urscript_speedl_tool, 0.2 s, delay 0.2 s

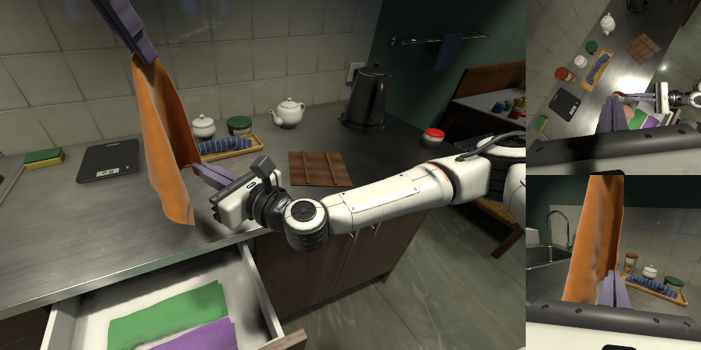R -130 293 398, -74 9 66, 67 0 75, 2. L -173 71 382, 14 88 45, 86 12 -49, 2. Base. Head -22 38. Camera 1364, 0 62 79, 100 0 0

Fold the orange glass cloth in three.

speedl(in_tool([0.015, 0.012, 0.008, 0.24, -0.11, -0.18]), a=5) # right
rq_move(247) # right
speedl(in_tool([-0.030, -0.029, 0.007, -0.01, 0.16, 0.13]), a=5) # left
rq_move(247) # left
set_base([0.000, 0.000, 0.00])
set_head([0.00, 0.00])
